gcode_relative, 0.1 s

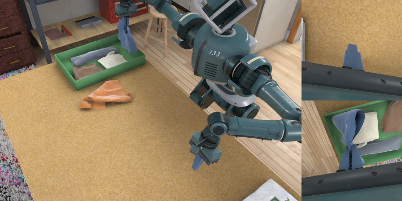R 276 -482 228, 11 1 -99, 99 8 11, 3. L 428 372 119, 27 -1 -96, 0 -100 1, 0. Base. Camera 871 787 999, -37 -62 -69, -86 51 1

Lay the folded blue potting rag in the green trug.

T1 G91 G1 X-0.4 Y-3.6 Z-1.7 A0.0 B0.0 C0.0 S1.7
T2 G91 G1 X0.0 Y0.0 Z0.0 A0.0 B0.0 C0.0 S3.9
